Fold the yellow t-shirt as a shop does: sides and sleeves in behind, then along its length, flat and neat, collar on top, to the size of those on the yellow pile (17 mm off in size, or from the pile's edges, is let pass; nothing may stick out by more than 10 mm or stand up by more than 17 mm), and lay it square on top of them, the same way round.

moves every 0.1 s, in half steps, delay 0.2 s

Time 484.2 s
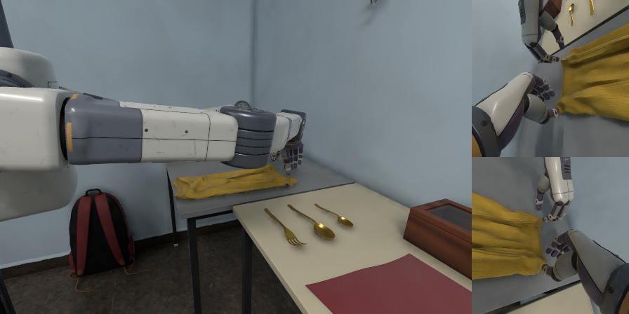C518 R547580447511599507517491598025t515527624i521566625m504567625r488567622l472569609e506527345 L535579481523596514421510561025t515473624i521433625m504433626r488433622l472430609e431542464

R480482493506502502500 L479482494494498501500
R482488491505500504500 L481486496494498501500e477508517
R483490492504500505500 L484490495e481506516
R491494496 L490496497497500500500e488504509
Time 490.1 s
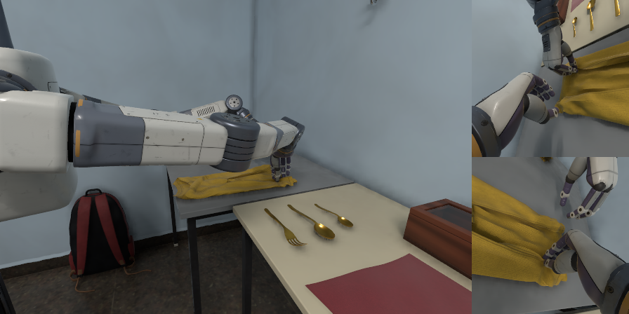C518 R539591450504600501495500600000t514539625i522550625m504549626r488547622l472549609e499533357 L529574479523597509420514558025t515473624i521433625m504433626r488433622l472430609e425546469

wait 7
R500496500
R500488497503500500500
R502480494504500501500
R503476492507500500500
R503476492509500502500
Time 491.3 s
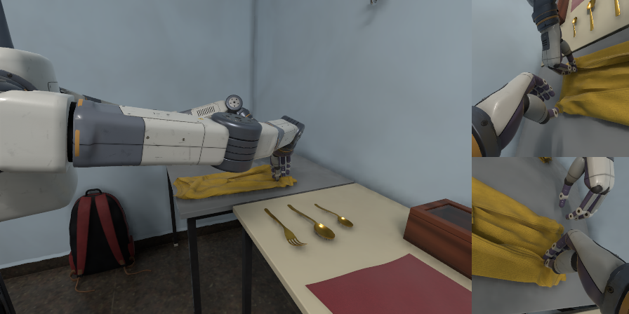C518 R539589450504600502495498600000t514539625i522550625m504549626r488547622l472549609e500532355 L529574479523597509420514558025t515473624i521433625m504433626r488433622l472430609e425546469

R504476488509500502500e518492466
R504476485510500500500e520494460
R506476482510500500500e519496459
R507480480510500503500
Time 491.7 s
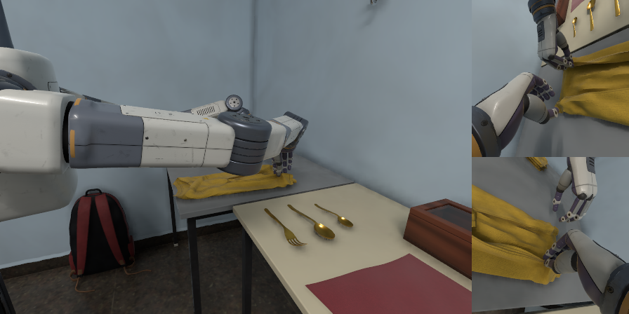C518 R540584448503600508495492600000t514539625i522550625m504549626r488547622l472549609e503532350 L529574479523597509420514558025t515473624i521433625m504433626r488433622l472430609e425546469

R507484480509500502500
R506486479510500500500
R506488479510500500500
R506490479507500500500
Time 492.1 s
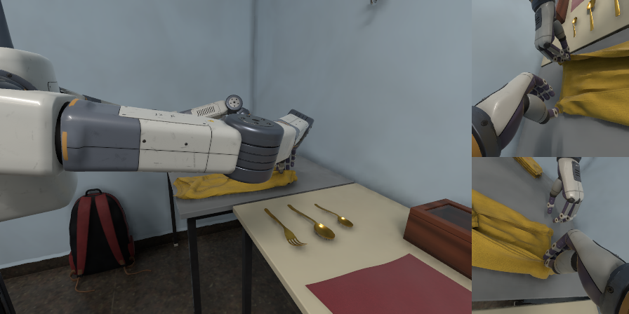C518 R541580444503599515495485599000t514539625i522549625m504549626r488547622l472549609e507531342 L529574479523597509420514558025t515473624i521433625m504433626r488433622l472430609e425546469

R506492482506498502500
R505496486504498501500
hold
hold
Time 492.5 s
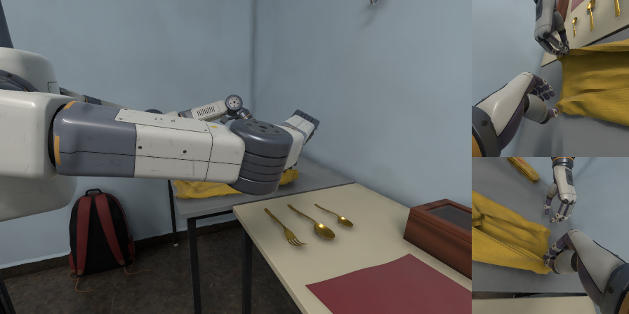C518 R542577440502598521494479598000t514539625i522549625m504549626r488547622l472549609e509533335 L529574479523597509420514558025t515473624i521433625m504433626r488433622l472430609e425546469

hold
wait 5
L501506498500502500500t500501500i500499500m500499500r500499500l500499500
L501512496502504501500
L501518496503508502500r500499500
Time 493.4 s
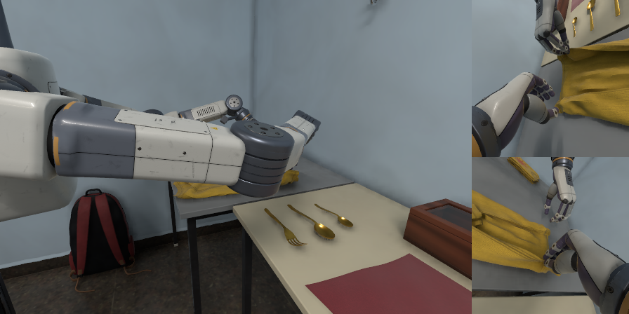C518 R542578440502598521494479598000t514539625i522549625m504549626r488547622l472549609e509533334 L529574479523597509420514558025t515473624i521433625m504433626r488433622l472430609e425546469

L501520496504508505500t500501500
L502522494504508505500
L500524493505510504500
L500526493505512504500
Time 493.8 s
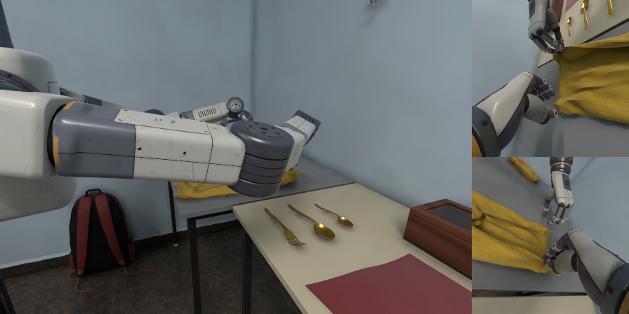C518 R542578440502598521494479598000t514539625i522549625m504549626r488547622l472549609e509533334 L529577478521597509423511562027t515474624i521432625m504432626r488432622l472430609e426545467

L499526494505510506500
L502522494505510506500
L502520494504510505500
L501518496503508502500
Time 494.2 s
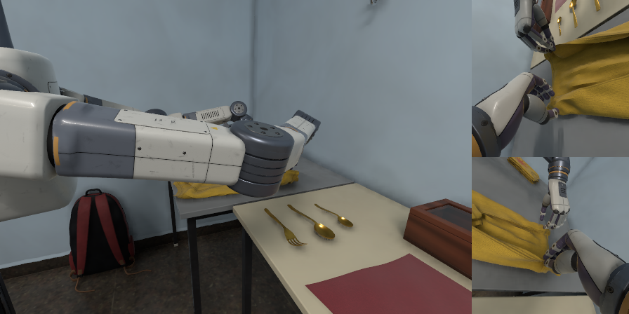C518 R542578440502598521494479598000t514539625i522549625m504549626r488547622l472549609e509533334 L529583477518598512428505569028t515475624i521432625m504432626r488431622l472430609e430544464

L501516496503506502500
L500518497
L501516498
L500516500
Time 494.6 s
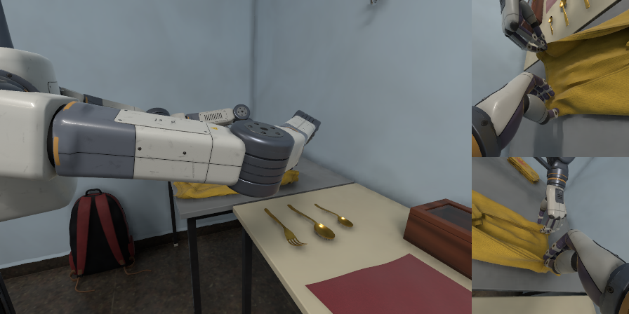C518 R542577440502598521494479598000t514539625i522549625m504549626r488547622l472549609e509533334 L530587476517598513432502573028t515475624i521432625m504432626r488431622l472430609e432544462

L500508500
L500504500
L500502500
L500502500
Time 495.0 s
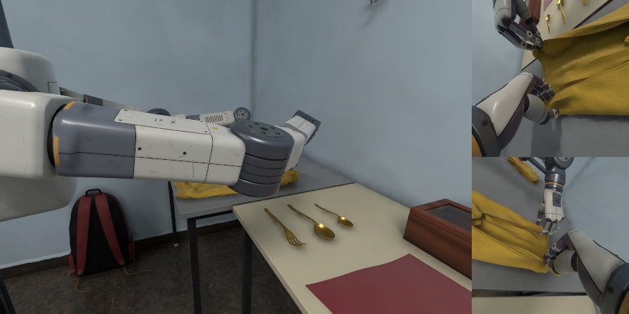C518 R542578440502598521494479598000t514539625i522549625m504549626r488547622l472549609e509533334 L530590476516598513432502573028t515475624i521432625m504432626r488431622l472430609e432544462

hold
hold
Lt500495500i500504500m500506500r500505500l500505500
hold
Lt500495500m500506500r500505500l500505500
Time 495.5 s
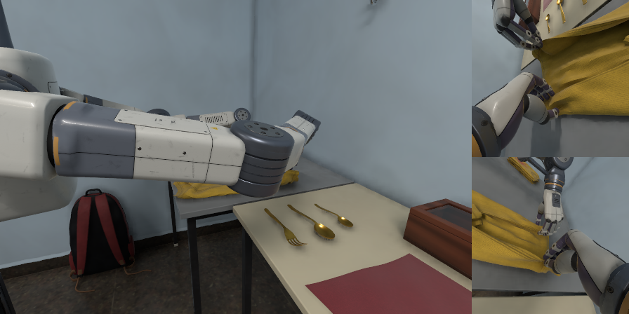C518 R542578440502598521494479598000t514539625i522549625m504549626r488547622l472549609e509533334 L530590476516598513432502573026t515474624i521433625m504433626r488432622l472430609e432544462

Lt500496500i500504500m500506499r500505500l500505500
Lt500496500i500504500m500506499r500505500l500505500
Lt500496500i500504500m500506500r500505500l500505500
Lt500496500i500504500m500505500r500506500l500505500
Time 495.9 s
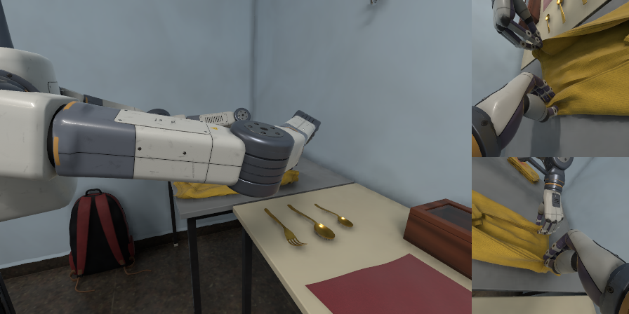C518 R542578440502598521494479598000t514539625i522549625m504549626r488547622l472549609e509533334 L530590476516598513432502573014t515468624i521438625m504441625r488439622l472437609e432544462

Lt500495500i500504500m500505500r500506500l501505500
Lt500495500i500504500m500506500r500506500l501505500
Lt500495500i500505500m500505500r500506500l500505500
Lt500494500i500505500m500506500r500506500l500505500
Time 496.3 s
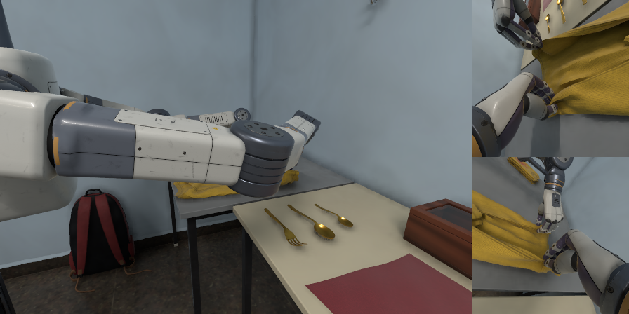C518 R542578440502598521494479598000t514539625i522549625m504549626r488547622l472549609e509533334 L530590476516598513432502573005t515464625i521442625m504447626r488446622l473444609e432544462

Lt500493499i500505500m501506499r500505500l500505500
Lt500491499i500506500l500505500
Lt500496499i500507499
Li500508498m500504498
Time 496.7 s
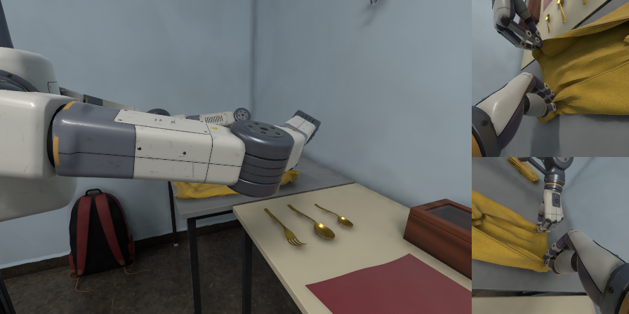C518 R542577440502598521494479598000t514539625i522549625m504549626r488547622l472549609e509533334 L530590476516598513432502573002t515464626i521445627m504449627r487452622l472450609e432544462

Lt501483495i499509497m500507497
Lt503471489i498513494m501510495
Lt505462483i498517492m501512493
Lm501513493
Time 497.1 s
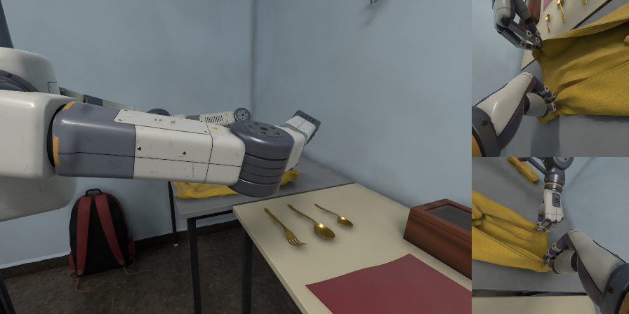C518 R542578440502598521494479598000t514539625i522549625m504549626r488547622l472549609e509533334 L530590476516598513432502573000t514463626i521448626m504449627r488453622l472452609e432544462

hold
Lt506465484i502519492
hold
hold
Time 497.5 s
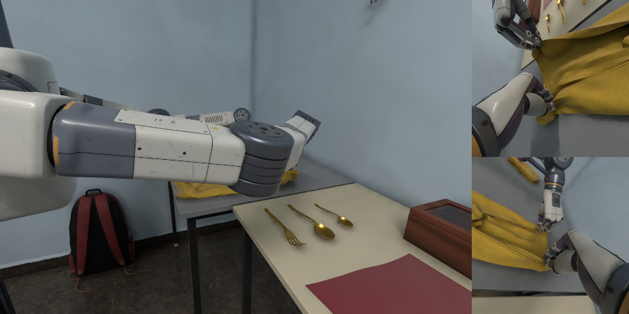C518 R542578440502598521494479598000t514539625i522549625m504549626r488547622l472549609e509533334 L530590476516598513432502573000t512462625i516447626m501450627r488453622l472452609e432544462

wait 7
L500500500
L499494502498500499500
L499486504497500498500
L498480506495498496500
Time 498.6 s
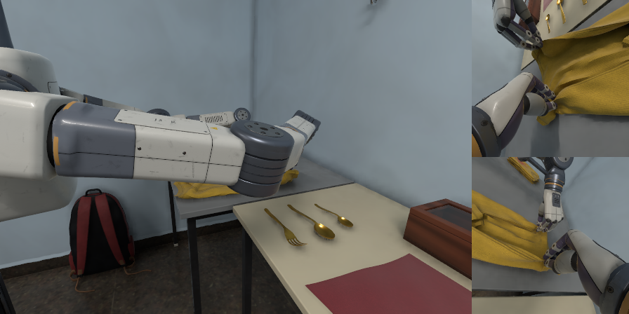C518 R542577440502598521494479598000t514539625i522549625m504549626r488547622l472549609e509533334 L530590476516598513432502573000t515461626i522447626m502451627r488453622l472452609e432544462

L497476508494498495500
L496476509495498494500
L496476512495498494500
L496480515494498495500
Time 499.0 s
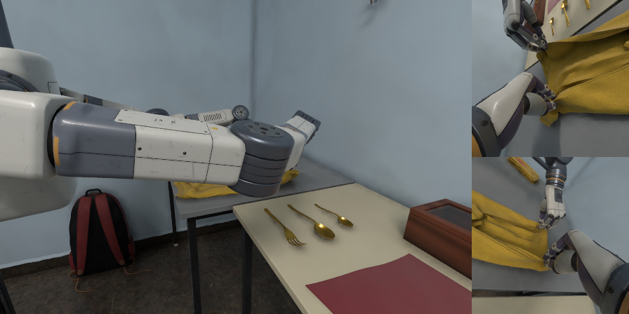C518 R542578440502598521494479598000t514539625i522549625m504549626r488547622l472549609e509533334 L529585477519598509431507572000t515461626i522446626m502451627r488453622l472452609e430545464

L495480516492500494500
L494480518493500492500
L492484521495498494500
L493488520494498495500
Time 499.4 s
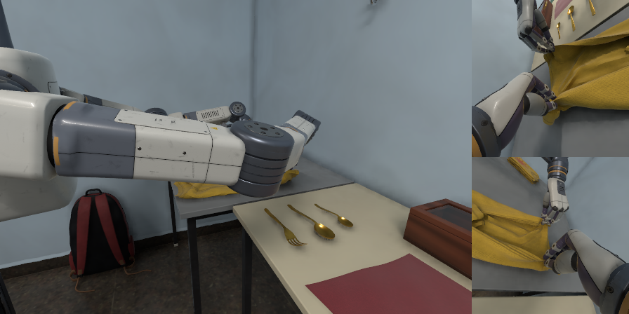C518 R542578440502598521494479598000t514539625i522549625m504549626r488547622l472549609e509533334 L528581480524597505431513571000t515461626i522446627m502451626r488453622l472452609e428544466

L493490520494498495500
L494492518495498496500
L494494515497498498500
L497496508500500497500
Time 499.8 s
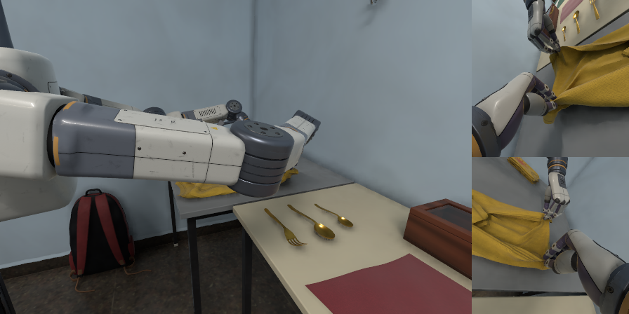C518 R542578440502598521494479598000t514539625i522549625m504549626r488547622l472549609e509533334 L527578484527596502431519570000t515461626i522446627m502451626r488453622l472452609e427544467

hold
L500500500500500500500
hold
hold
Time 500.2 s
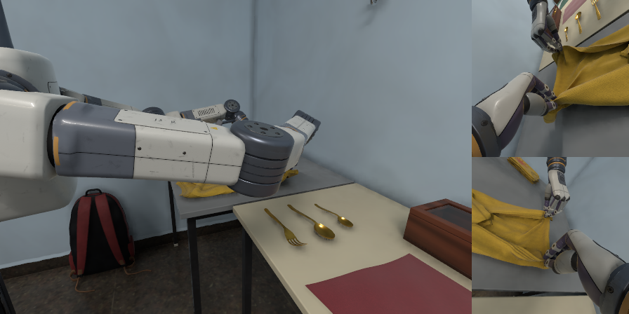C518 R542578440502598521494479598000t514539625i522549625m504549626r488547622l472549609e509533334 L526578486529596500431521569000t515461626i522446627m502451627r488453622l472452609e426544468

L504504495
L506508489502500501500
L506512485503502502500
L508514483505502504500
R501502496503500500500 L508516483504500505500
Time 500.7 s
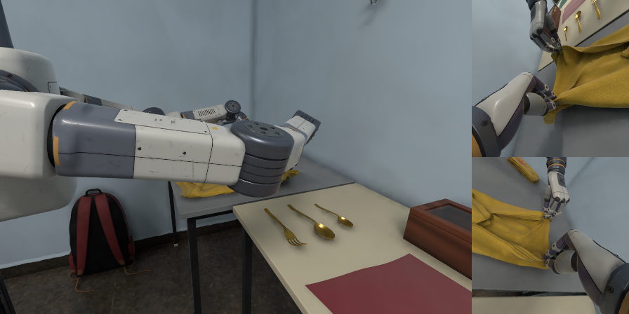C518 R542578440502598521494479598000t514539625i522549625m504549626r488547622l472549609e509533334 L527579484528596501431519570000t515461626i522446627m502451626r488453622l472452609e427544467

R503504490504500501500 L505516484504500505500
R504506488507498500500 L505518484505502504500
R504506488509496502500 L508518483505502504500
R505508486509496502500 L506520485504502505500
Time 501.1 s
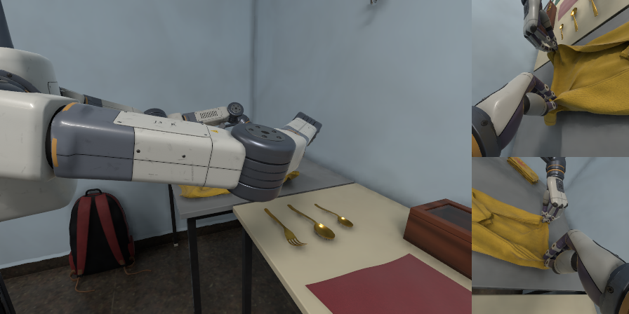C518 R543578439502597524494476597000t514539625i522549625m504549626r488547622l472549609e509535331 L528582480525597504431515571000t515461626i522446627m502451626r488453622l472452609e428545466

R506510485510498500500 L505518486504502505500
R505512484512498501500 L506518489505502504500
R505514484510496503500 L504516491505500504500
R505512486512496501500 L503516492505500504500
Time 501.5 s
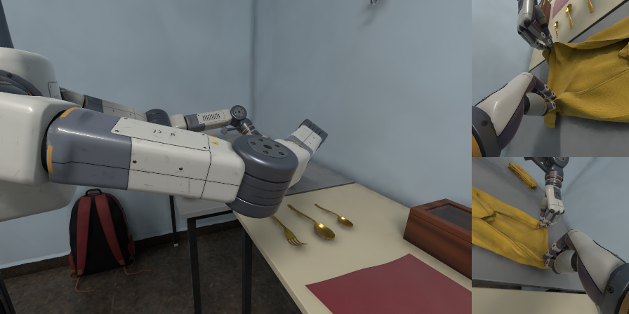C518 R544580436501595531492469595000t514539625i522549625m504549626r488547622l472549609e509540327 L530587478522597507432510572000t515461626i522446627m502451626r488453622l472452609e430545463

R505514486512496501500 L502516494505502504500
R504516485512496501500 L502514494
R504516488512496501500 L502510497503500502500
R503516490512496501500 L501508498
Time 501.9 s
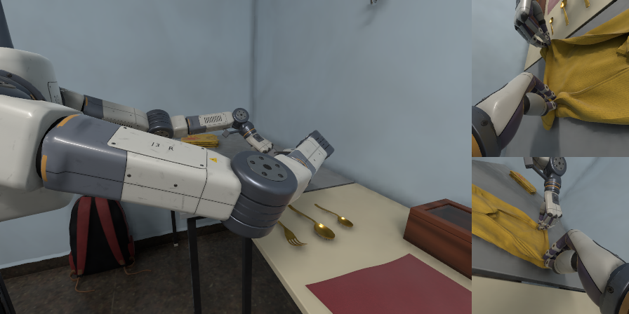C518 R545583433499592539489461591000t514539625i522549625m504549626r488547622l472549609e507545324 L530590476520598510432506573000t515461626i522446627m502451626r488453622l472452609e432545462

R503518490510496500500
R504518491509498502500
R505516494509498502500
R501514496507498500500
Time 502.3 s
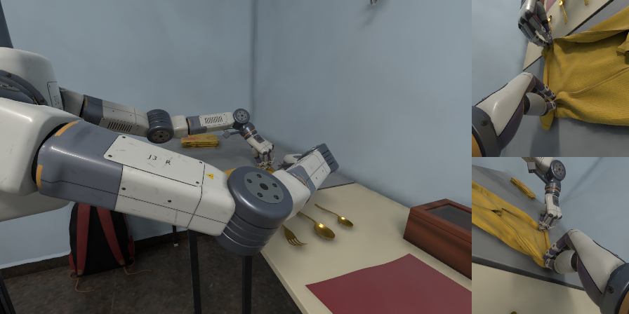C518 R545586431497589546488454588000t514539625i522549625m504549626r488547622l472549609e506550322 L530590476519598511432505573000t515461626i522446627m502451626r488453622l472452609e432545461

R501512496506498502500
hold
hold
hold
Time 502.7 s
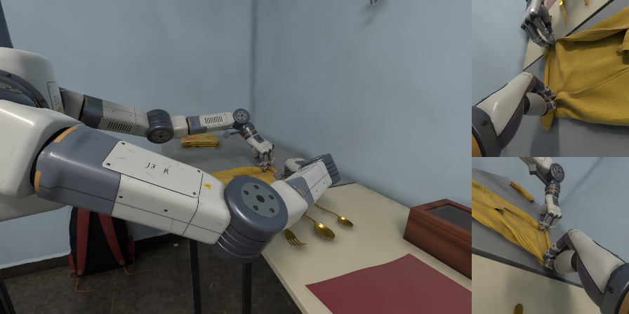C518 R545589430495587550487450586000t514539625i522549625m504549626r488547622l472549609e504553322 L530590476519598511432505573000t515461626i522446627m502451626r488453622l472452609e432545461

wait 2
R501488506497500498500e508482499
R499476512492500497500
R496472515490502497500
R496476519490502497500
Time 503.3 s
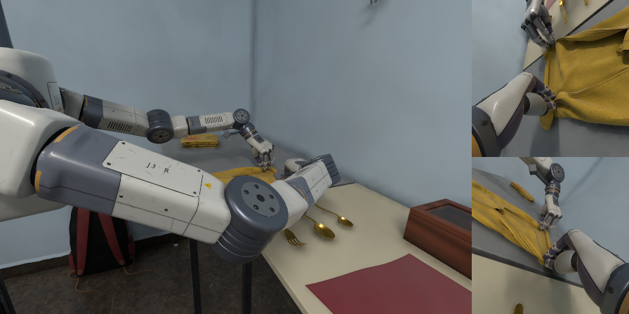C518 R546587431496587549486451586000t514539625i522549625m504549626r488547622l472549609e506550322 L530590476519598511432505573000t515461626i522446627m502451626r488453622l472452609e432545461

R497478520490502497500
R493480522490502497500
R493480525490502497500
R492482527490502497500
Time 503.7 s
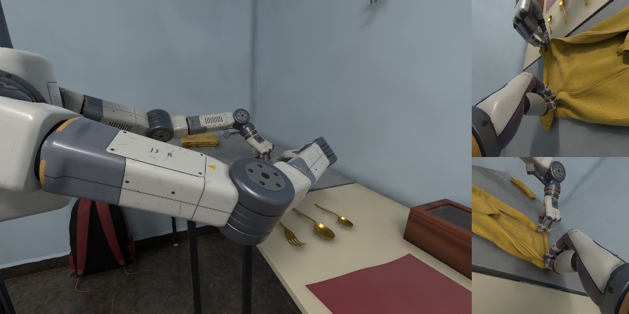C518 R545582434499591542487459590000t514539625i522549625m504549626r488547622l472549609e508544326 L530590476519598511432505573000t515461626i522446627m502451626r488453622l472452609e432545461

R491486528490502497500
R491490531490502497500
R490492533490502497500
R491496531490502497500
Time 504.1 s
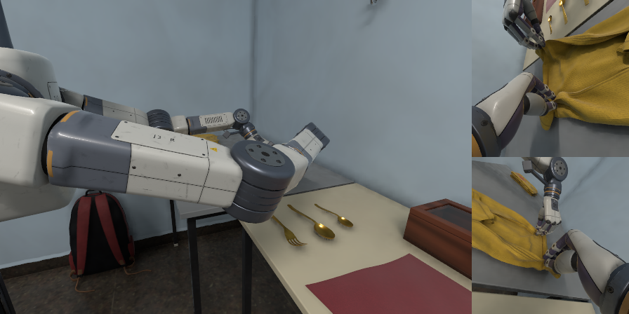C518 R543579439501594535487465593000t514539625i522549625m503549626r488547622l472549609e508540330 L530590476519598511432505573000t515461626i522446627m502451626r488453622l472452609e432545461

R491498531490502497500
R491502531490502497500
R496502519
hold
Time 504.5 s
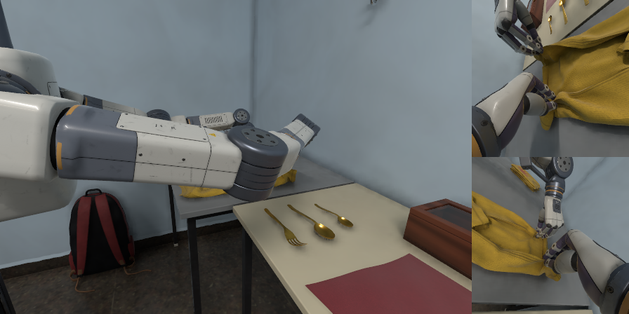C518 R541577446504596527488474596000t514539625i522549625m503549626r488547622l472549609e507535340 L530590476519598511432505573000t515461626i522446627m502451626r488453622l472452609e432545461

hold
hold
hold
hold
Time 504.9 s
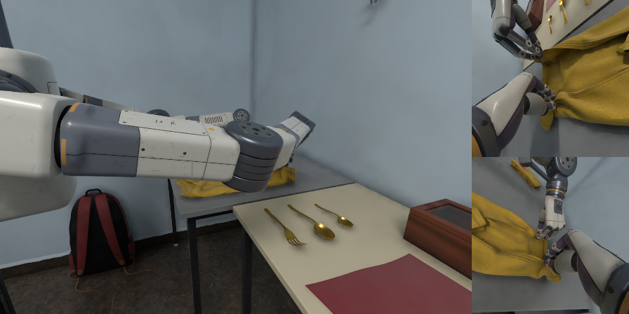C518 R540578448504597525488475596000t514540625i522549625m503549626r488547622l472549609e506535341 L530590476519598511432505573000t515461626i522446627m502451626r488453622l472452609e432545461

hold
R500498503497500500500 Lt503468485i497518492m503510495r500499500l500499500
R500496503 Lt502482492i498507496m502501498r499493501l498493501
R501492506 Lt500505498i497490499m501486499r498482501l498482501
R501490506 Lt499519499i495481500m500476500r499479501l500476500
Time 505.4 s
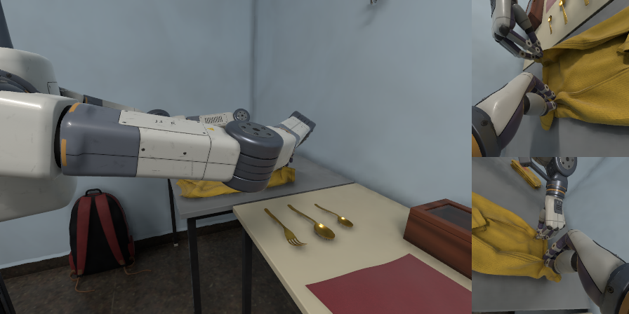C518 R540577448504597524488476596000t514540625i522549625m503549626r488547622l472549609e506534342 L530590476519598511432505573000t516460625i527448626m502451627r488452622l472451609e432545461

R501488506498500499500 Lt500523500m501482499r500479500
R499490504497500500500 L500500500t500522500i499486499m502487499r502490499
R499490504497500500500 L499494502t500515499i499494499r501495499l501495499
R499490504 L499490502t500510500m501498500r501499499
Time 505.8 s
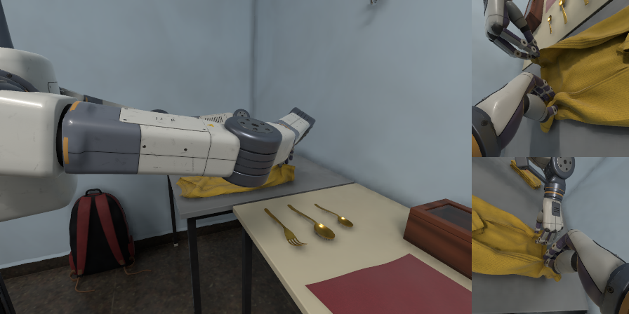C518 R541575449505597523488477597000t514540625i522549625m503549626r488547622l472549609e506533343 L530591476519598511432505573030t515476624i522431626m503430626r486429623l471427610e432545461

R499492504498500499500 L497484500496502499500t500505500
R500494503 L493478500492502497500t501493500r500504500l501504500
R500496503 L488474499491502496500t501482499i500504500m500502499r500504500
L482474497489504494500t502473496i500509499m500505499
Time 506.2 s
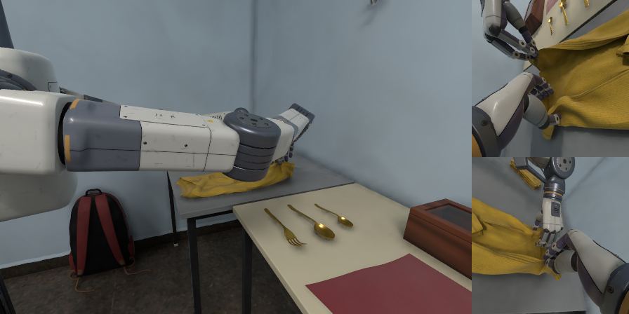C518 R540573450505597522488479597000t514540625i522549625m503549626r488547622l472549609e506531345 L530588476519598509432507573046t515488624i521426625m504427625r488427622l472424609e431545462

L479476492488504493500t500499501i500500501m500501500r500500499l500501500
L475476486488504493500m500498501r500496500l500496500e466520522
L470478480486504495500i500495501e462524521
L465482476485506494500
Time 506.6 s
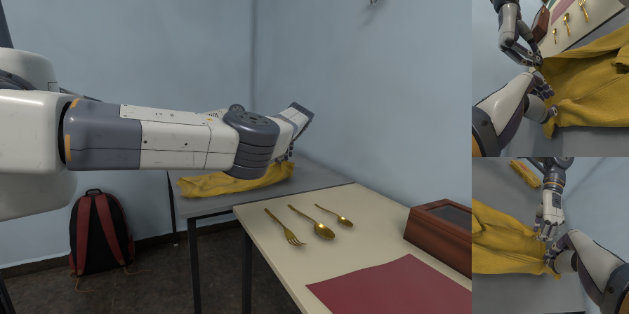C518 R540573450505597522488479597000t514540625i522549625m503549626r488547622l472549609e506531345 L526582474524597501435516574025t516470623i521430625m504430625r488430621l473428609e425549467

L462488471483506492500
L463490467485504494500
L462494464485504494500
L463500462485504494500
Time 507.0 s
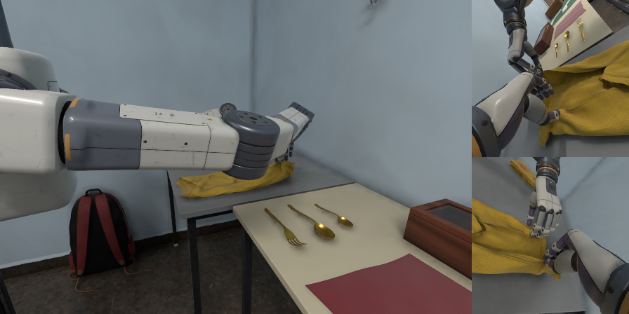C518 R540573450505597522488479597000t514540625i522549625m503549626r488547622l472549609e506531345 L519579468529595489439527574037t515479624i521427626m504427626r488427622l473424609e416557469

L466506462485506494500
L472508464488506493500
L477512465488504493500
L483512470488504496500
